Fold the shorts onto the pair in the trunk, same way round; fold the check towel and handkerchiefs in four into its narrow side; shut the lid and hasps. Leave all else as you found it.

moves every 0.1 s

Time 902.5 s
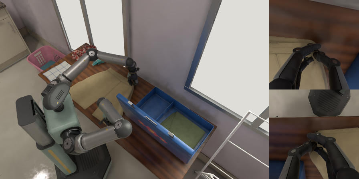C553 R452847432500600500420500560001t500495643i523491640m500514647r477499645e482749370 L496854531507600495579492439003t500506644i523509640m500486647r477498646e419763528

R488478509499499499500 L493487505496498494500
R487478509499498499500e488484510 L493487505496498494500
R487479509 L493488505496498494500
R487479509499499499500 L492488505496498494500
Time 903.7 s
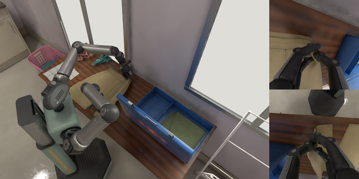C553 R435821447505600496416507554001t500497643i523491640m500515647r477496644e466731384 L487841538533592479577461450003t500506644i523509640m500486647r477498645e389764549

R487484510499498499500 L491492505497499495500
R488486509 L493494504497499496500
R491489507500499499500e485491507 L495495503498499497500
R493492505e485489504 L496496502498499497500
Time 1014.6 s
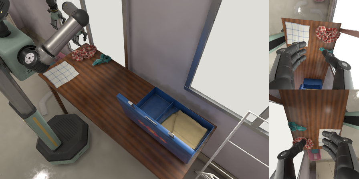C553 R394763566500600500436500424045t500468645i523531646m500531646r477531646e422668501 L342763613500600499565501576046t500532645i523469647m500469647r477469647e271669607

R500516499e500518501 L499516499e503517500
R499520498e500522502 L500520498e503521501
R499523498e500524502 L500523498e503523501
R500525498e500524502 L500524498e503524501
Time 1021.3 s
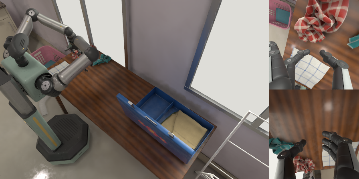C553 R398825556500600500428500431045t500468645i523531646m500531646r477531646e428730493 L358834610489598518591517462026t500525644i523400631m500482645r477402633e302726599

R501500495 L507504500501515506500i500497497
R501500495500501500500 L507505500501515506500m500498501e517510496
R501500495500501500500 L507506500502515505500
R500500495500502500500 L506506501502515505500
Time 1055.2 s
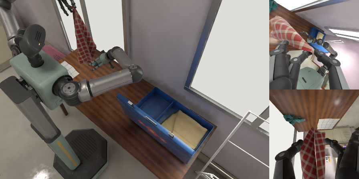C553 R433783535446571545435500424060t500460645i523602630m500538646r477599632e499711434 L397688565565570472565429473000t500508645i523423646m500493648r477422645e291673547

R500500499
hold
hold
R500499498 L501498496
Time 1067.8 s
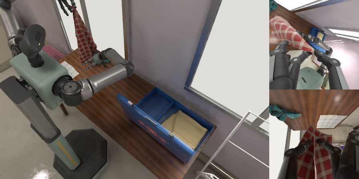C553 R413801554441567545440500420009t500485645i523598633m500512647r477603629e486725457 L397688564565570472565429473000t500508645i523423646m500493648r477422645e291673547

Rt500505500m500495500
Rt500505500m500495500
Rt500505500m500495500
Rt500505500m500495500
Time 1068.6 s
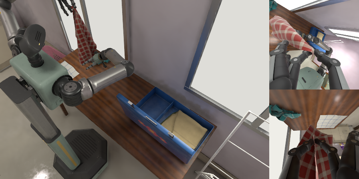C553 R413801554441567545440500420000t500491646i523598633m500507649r477603629e486725457 L397688564565570472565429473000t500508645i523423646m500493648r477422645e291673547

Rt500511495i500502498m500483492r500495504
Rt500515492i500499501m500476487r500494505
Rt500516492i500496503m500476487r500494505
Ri500495504r500494505
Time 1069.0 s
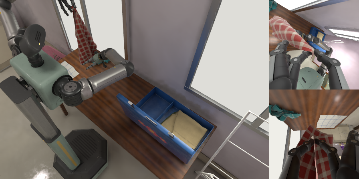C553 R413801554441567545440500420000t500492646i523595636m500506648r477597634e486725457 L397688564565570472565429473000t500508645i523423646m500493648r477422645e291673547

Ri500495504r500494505
Ri500495504r500493505
Ri500497502r500493504
Rr500496503
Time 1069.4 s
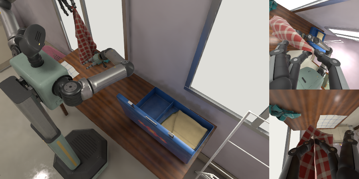C553 R413801554441567545440500420000t500492646i523589640m500506648r477590639e486725457 L397688564566570472565429473000t500508645i523423646m500493648r477422645e291673547

Ri500499500r500495503
Rr500494503
Rr500498501
Rr500498501
Rr500497502
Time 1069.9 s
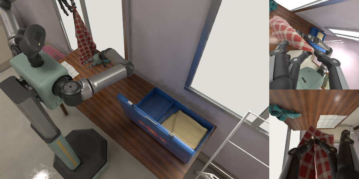C553 R413801554441567545440500420000t500492646i523584643m500506648r477585642e486725457 L397688564565570472565429473000t500508645i523423646m500493648r477422645e291673547

Rr500497502
Rr500498501
hold
Rr500501499
R501498497r500499500 L500500497
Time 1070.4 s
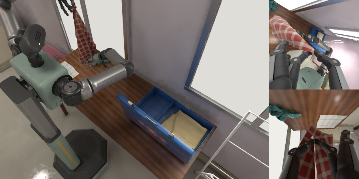C553 R413801554441567545440500420000t500492646i523584643m500506648r477582644e486725457 L397688564565570472565429473000t500508645i523423646m500493648r477422645e291673547

R503498496 L499501497500498500500
R505497494499500499500r500498501 L499502498500496500500
R507496492r500497501 L498503498501495500500
R509495490499500498500 L497506497501494500500
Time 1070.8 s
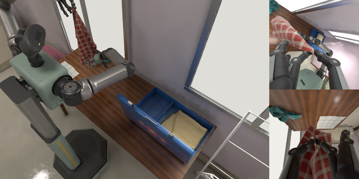C553 R415800552441568544440500420000t500493645i523584643m500507648r477580644e488724455 L396690564567571476566429476000t500508645i523423646m500493648r477422645e289675547

R511495488498500498500 L497507497500492500500
R513493486498500497500 L496509497500491500500
R514493484498500497500 L495511497500490499500e486512498
R515492483497501497500 L495513497500488499500
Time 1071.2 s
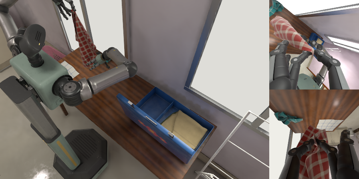C553 R421797547444571542440500420000t500493645i523584643m500507648r477578645e491720451 L395694564570570485569429486000t500508645i523423646m500493648r477422645e283681547

R515493482497501497500 L495514496500488500500
R515493482497500496500t500515493e507486490 L495515496500488500500
R516493482497500496500e504484491 L495515496500488500500
R514492482497500497500 L495515496500488500500e494515502
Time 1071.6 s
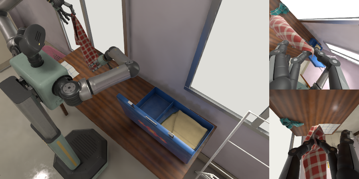C553 R428794539449577539439500421000t500493645i523584643m500507648r477578645e494713445 L392702564571570500570429500000t500507645i523423646m500493648r477422645e277688546

R514492481497500497500 L495516496500489500500
R514493481497500496500 L495517496500489500500
R514493481497501496500 L495517496500488500500
R513492481497501497500 L495517495500488500500
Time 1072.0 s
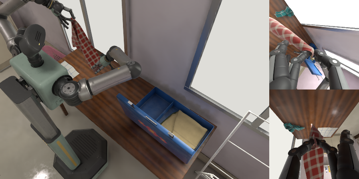C553 R435791531454581536438500422000t500493645i523584643m500507648r477578645e496709439 L390710563570570513569429513000t500507645i523423646m500493648r477422645e274694546

R513493481497500497500 L495518495500488500500
R513493482497500496500 L495518496499490502500
R512493481497500496500 L495519496496491505500
R513493481497501497500 L496519496494493506500
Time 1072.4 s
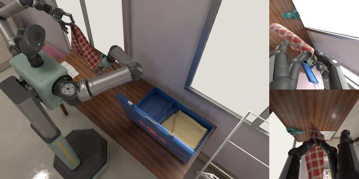C553 R440789524458584533438500422000t500493645i523584643m500507648r477578645e498704433 L388718562566573520568431524000t500507645i523423646m500493648r477422645e273696546

R513493481497501497500e502488488 L496519496494494507500
R513492481498500496500 L495520495494494508500
R511493481497500496500 L495521495493494508500
R511494480497500496500 L495521495493494508500e507490503
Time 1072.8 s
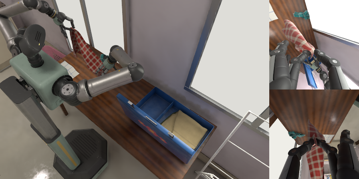C553 R445786516463588530437500422000t500493645i523584643m500506648r477578645e499700427 L385727561555581518573442537000t500507645i523423646m500493648r477422645e276693548

R511493481497500496500 L495522496493494508500e508488502
R511493481496500496500 L495522495493494507500
R510493480496500495500 L495523495493494507500
R509493479496500495500 L494525495493494508500
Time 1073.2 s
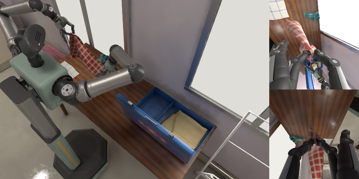C553 R451783506470592525437500423000t500493645i523584643m500506648r477578645e500695422 L383739559543589513575457551000t500507645i523423646m500493648r477422645e279690549

R509493480496501495500 L494525495493494508500
R509493480496501496500 L494525494494494507500
R509493478496500496500 L494526494493494507500
R508493478496500495500 L494527494493494508500e512496506
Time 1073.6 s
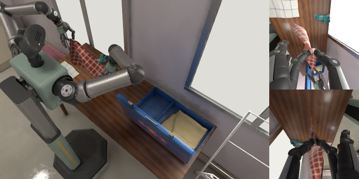C553 R455780497476595520436500423000t500493645i523584643m500506648r477578645e500692417 L380751557531595506573472562000t500507645i523423646m500493648r477422645e284690552

R508493478496500495500e497488493 L494527494493494508500e513495506
R508493478496500495500 L494527494493494507500e513498506
R507493478496500495500 L494528494493494507500
R506494479496500496500 L494527495494495507500
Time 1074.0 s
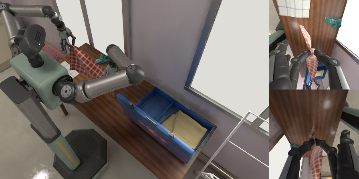C553 R458778488483597515436500423000t500493645i523584643m500506648r477578645e499688412 L377764555520598499570487570000t500507645i523423646m500493648r477422645e288689554

R505495481496500496500 L494525495495495507500
R504496484497500496500 L495521495495496505500
R503496486497500497500 L496518495496497504500
R502496489498500498500 L497514496497497503500
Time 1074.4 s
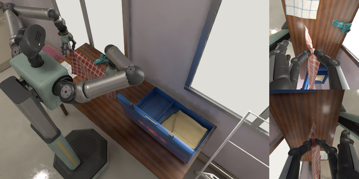C553 R460776482487599511436500423000t500493645i523584643m500506648r477578645e498686409 L375772553513599493567496574000t500507645i523423646m500493648r477422645e293691557

R502497491 L497509497498498503500
R501498494499500499500 L498505498499499502500
hold
L499500499
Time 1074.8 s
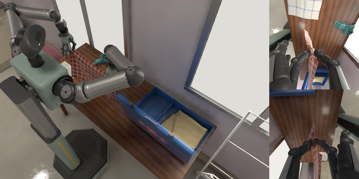C553 R461776480489599509436500423000t500493645i523584643m500506648r477578645e498685408 L374775553510599491565500576000t500507645i523423646m500493648r477422645e294691558

hold
hold
hold
hold
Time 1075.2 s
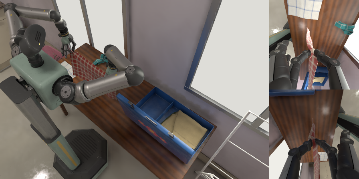C553 R461776480489599509436500423000t500493645i523584643m500506648r477578645e498685408 L374776553510599491565500576000t500507645i523423646m500493648r477422645e294691558

R499500499
hold
hold
hold
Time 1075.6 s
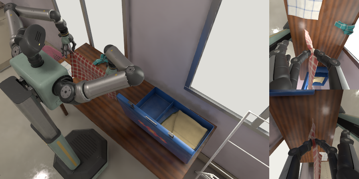C553 R460776480489599509436500423000t500493645i523584643m500506648r477578645e498685408 L374776553510599491565500576000t500507645i523423646m500493648r477422645e294691558

hold
hold
hold
hold
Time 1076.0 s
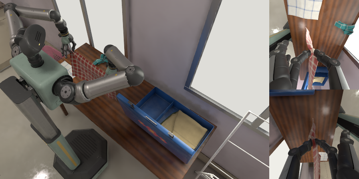C553 R460776480489599509436500423000t500493645i523584643m500506648r477578645e498685408 L374776553510599491565500576000t500507645i523423646m500493648r477422645e294691558

hold
hold
hold
hold
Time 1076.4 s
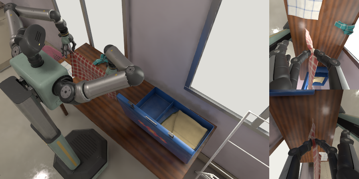C553 R460776480489599509436500423000t500493645i523584643m500506648r477578645e498685408 L374776553510599491565500576000t500507645i523423646m500493648r477422645e294691558

hold
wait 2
R499501497 L499499498499500499500
R497502496 L498499497
R495504494 L497499496499500498500
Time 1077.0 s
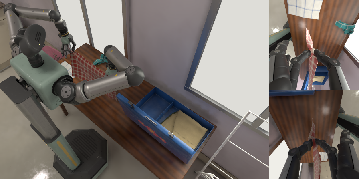C553 R460776479489599509436500423000t500493645i523584643m500506648r477578645e498685408 L374776553511599490565500576000t500507645i523423646m500493648r477422645e293692557

R494506493 L496500495498500497500
R493507493500501500500 L495501494497500497500
R493508493 L495502494497500496500
R494511494 L495503494496499495500
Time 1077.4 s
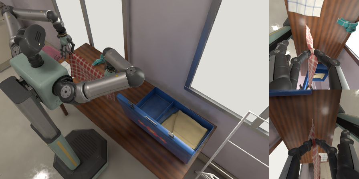C553 R457780477489599509435500424000t500493645i523584643m500506648r477578645e499687408 L372776550516598487565500576000t500507645i523423646m500493648r477422645e288696556

R494513495e501504505 L495505495495499495500
R495513496 L496506495495500495500
R498513497 L496507496496500495500
R501514499 L497508497496500495500
